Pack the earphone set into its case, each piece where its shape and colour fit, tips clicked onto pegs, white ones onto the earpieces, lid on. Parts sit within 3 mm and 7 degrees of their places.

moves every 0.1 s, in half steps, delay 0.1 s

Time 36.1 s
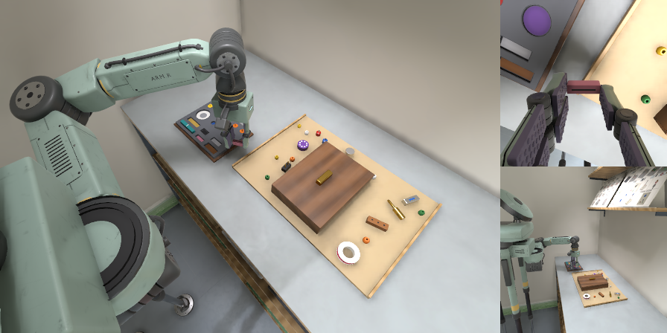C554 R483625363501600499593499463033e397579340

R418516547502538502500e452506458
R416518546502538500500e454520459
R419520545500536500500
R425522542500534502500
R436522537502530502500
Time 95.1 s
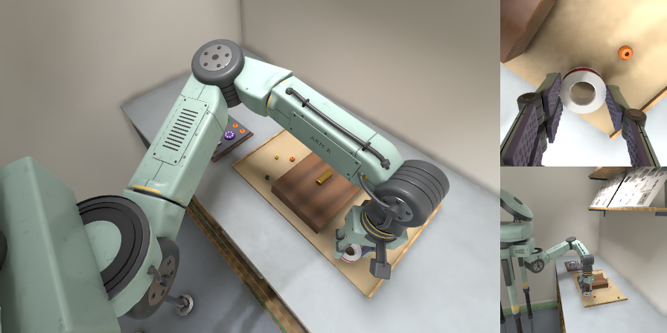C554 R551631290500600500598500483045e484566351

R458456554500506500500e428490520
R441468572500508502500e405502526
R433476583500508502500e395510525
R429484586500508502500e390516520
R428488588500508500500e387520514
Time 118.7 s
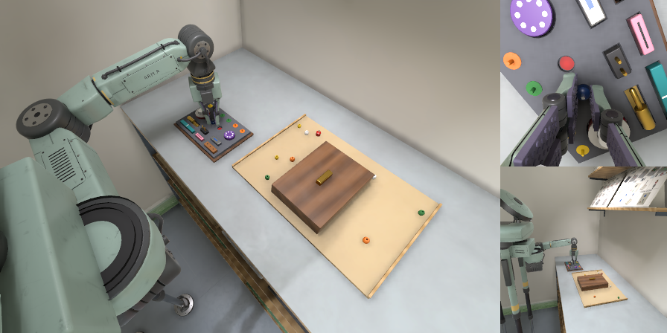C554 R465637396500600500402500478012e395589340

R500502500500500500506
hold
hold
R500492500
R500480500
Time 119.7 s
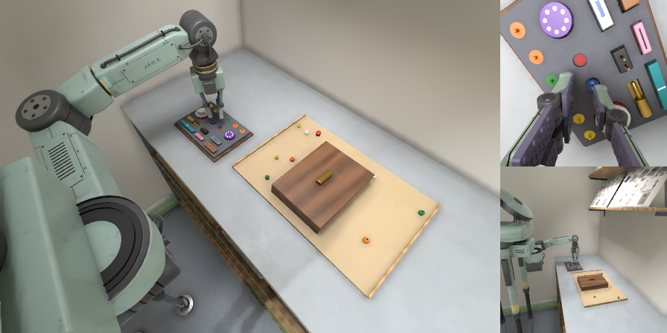C554 R472628395500600500403500475026e400583343

R610482482500486500500e571482543
R612490482500484500500e577486542
R612494482500484500500e581486538
R612496480500486500500e584490535
R614498480500486500500e588492531
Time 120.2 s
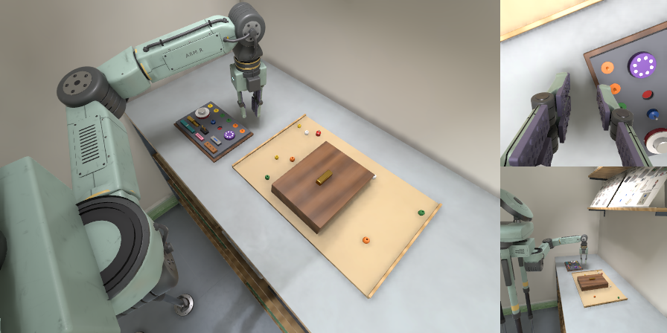C554 R502625390499600500408500462028e421579354

R614500480500484498500e593494528
R614504480500484498500e594494522
R612506480500486498500e595494516
R614508480500486498500
R608514482500486500500
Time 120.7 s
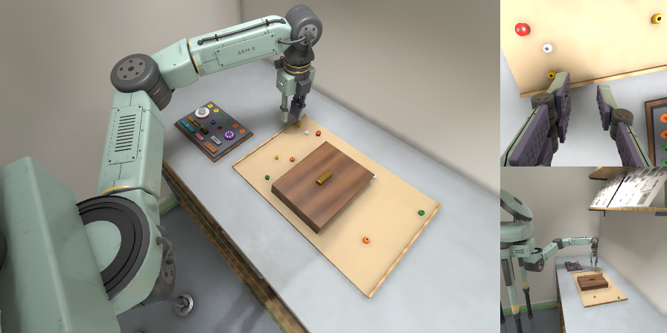C554 R532626385500600500414500449028e447578360

R597518484502486500500
R577520487502490498500
R550520491500494498500
R523516497500496498500
hold
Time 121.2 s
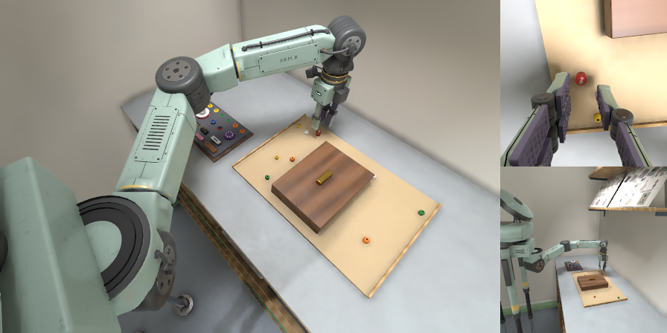C554 R550630382500600500418499442028e463581360

hold
hold
R500514502e496498499
R500526502
R498532500
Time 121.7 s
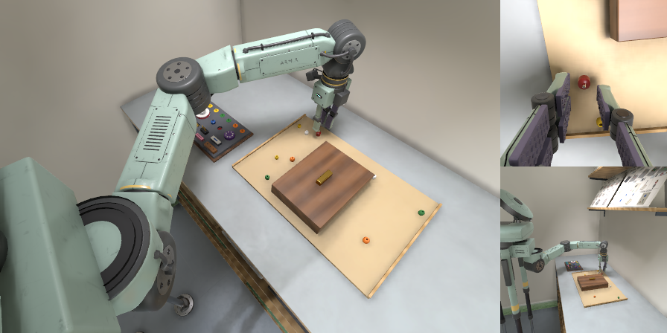C554 R550633383500600500419500442028e463581360

R498530500
R500522500
R500514500
hold
hold
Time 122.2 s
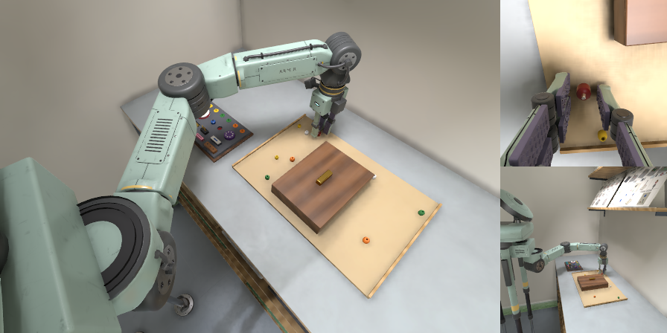C554 R550638382500600500418500442028e462584360

R500500500500502500473
hold
hold
hold
hold
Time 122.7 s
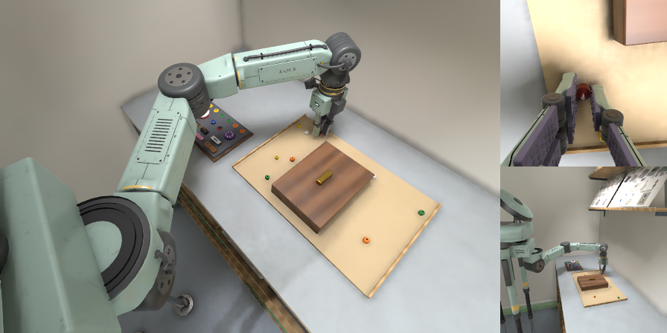C554 R550638382500600500418500443013e462584360

hold
hold
hold
hold
hold
R500488500
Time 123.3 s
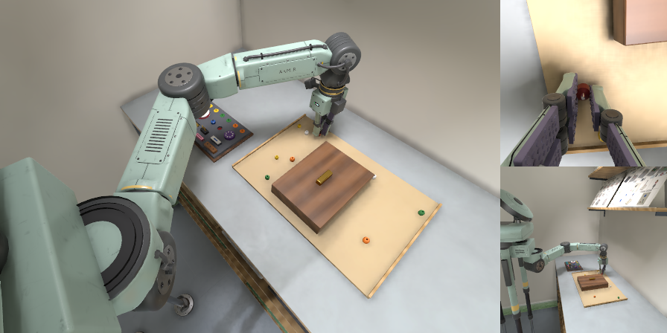C554 R550638382500600500418500443012e462584360

R498476502
R486466502
R467464503
R439468505e443482502
R414472509e417480498
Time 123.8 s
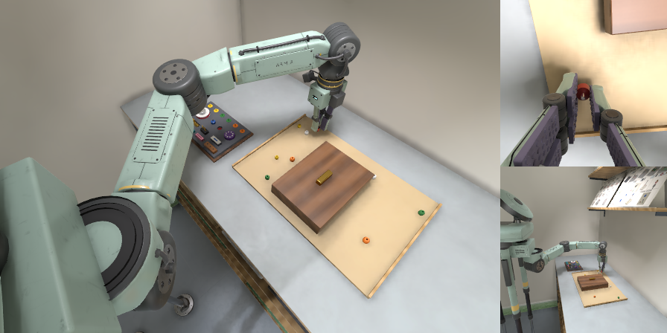C554 R545631383500600500418500443012e456580360

R397480511
R393486511
R391492510
R391494510e404498480
R391498512e407498474
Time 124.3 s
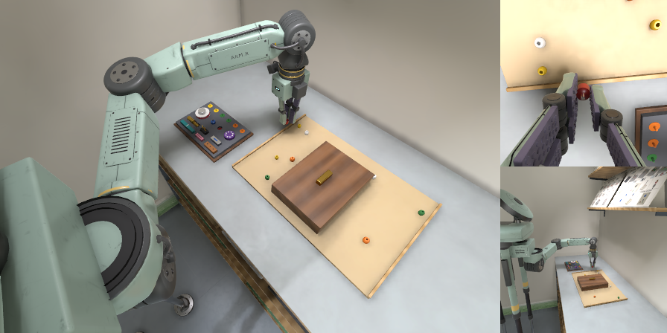C554 R518627386501600500418501443012e430579357

R389498512e406500468
R391502510e410508464
R391504510e415510461
R393508511e423512460
R395512511e426514457
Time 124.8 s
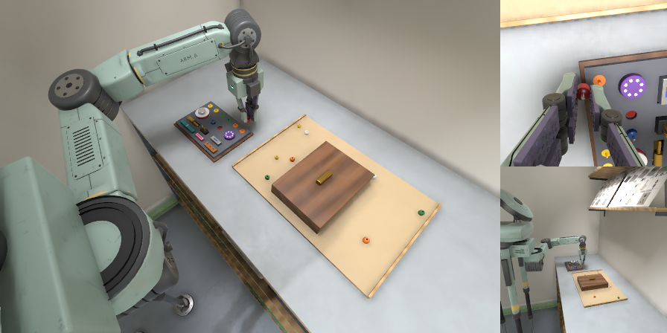C554 R488627388501600500418501443012e406581347

R414518509e443512463
R432522508
R461524504
R484522502
R498514500
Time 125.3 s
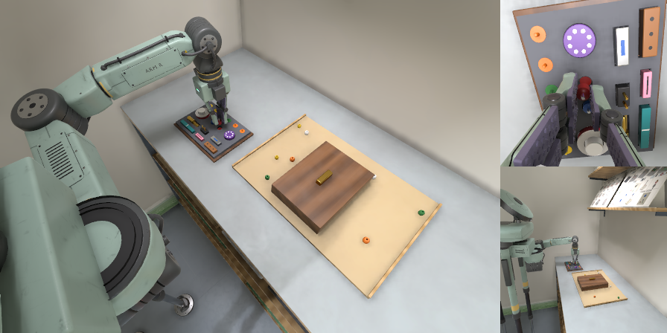C554 R471632390500600500418500443012e396585341

hold
hold
R502506500
R502514500502498500500
R500516500
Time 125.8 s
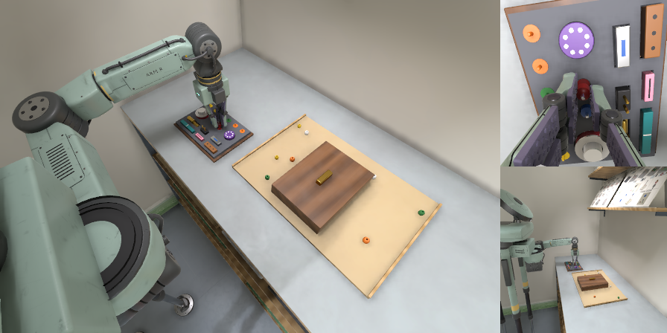C554 R471634390500600500418500443012e396585341

R500512500
R500512500
R500512500
hold
hold
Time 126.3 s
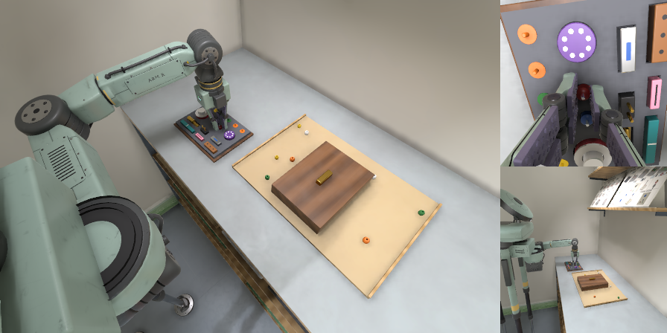C554 R471637390500600501418500442012e396587341

R500502500500500500510
R500502500500500500506
hold
hold
R500496500
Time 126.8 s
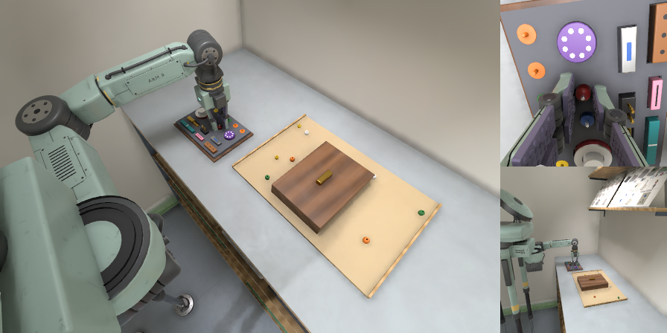C554 R471638390500600501418500442019e396588341

R500486500
R500474500
R502460500e504476501
R507452497500498500506e506470501
R524456485500488500500e513470506
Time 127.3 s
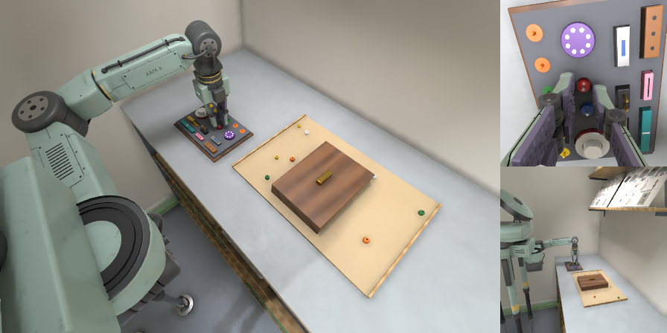C554 R471630390500600501419501442019e397583341

R543468470498478500500e519476511
R560478460500470500500e530480519
R571488454500466500500e535480521
R576496451500464500500e539478522
R576498449498464500500
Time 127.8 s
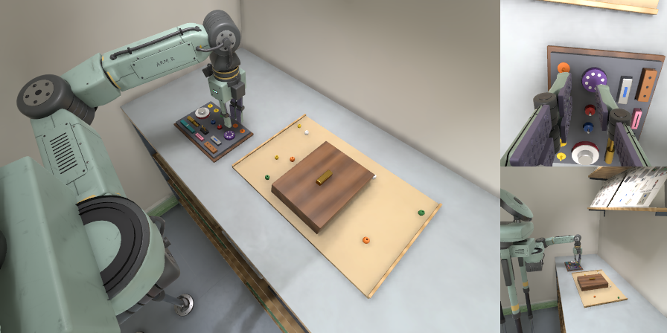C554 R485624381500600501435501424025e402578344

R576502449498464500500
R576504451500462498500e549484523
R574508448500462498500e551484522
R574512450500464500500e555486522
R567516455498466500500e556490520
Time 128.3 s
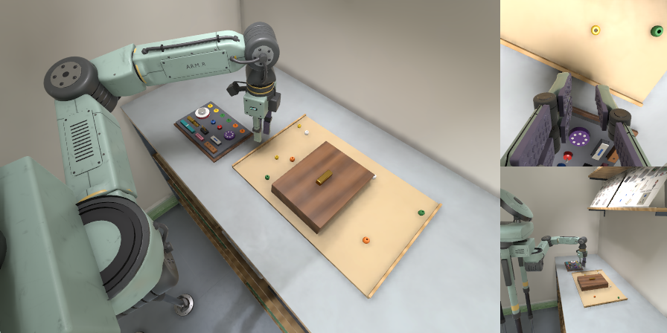C554 R505625367500600501464501407025e415574351

R563520459498470498500e552494518
R541520472500480498500
R522518485500488500500
R509512495
hold
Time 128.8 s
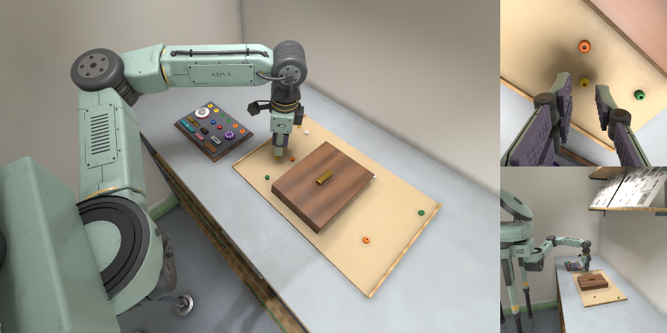C554 R517631360499600500483500401025e427572355

R500500500
hold
R500502500
R500516500
R500530500500500498500
R500536498
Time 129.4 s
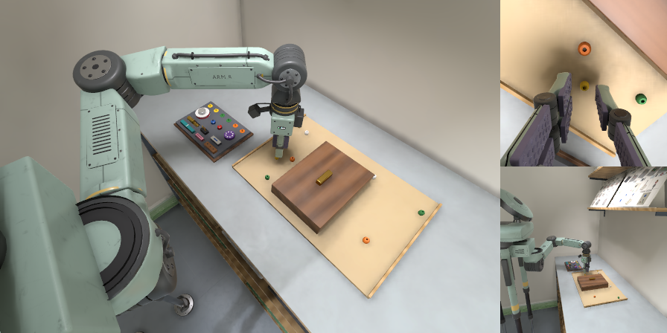C554 R517634360500600500483500401025e427575355

R500534498
R500524500e500508502
R500516500
hold
hold
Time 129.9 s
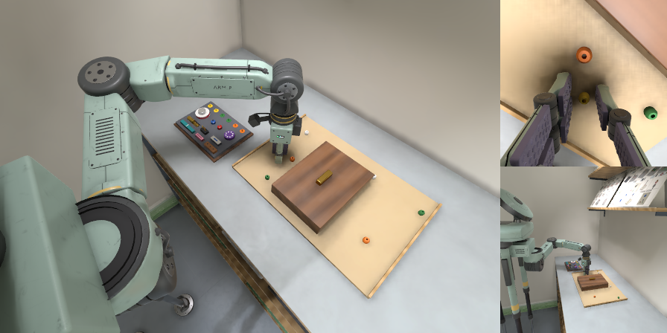C554 R517639359500600500483500401025e427577356

hold
R500500500500500500476
hold
hold
hold
hold
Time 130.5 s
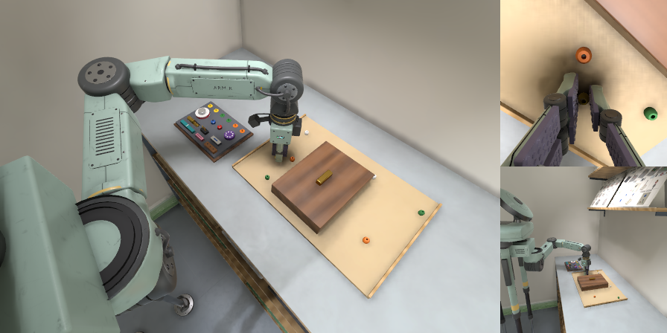C554 R517639359500600500483501401011e426577356

hold
hold
hold
hold
hold
R500488500
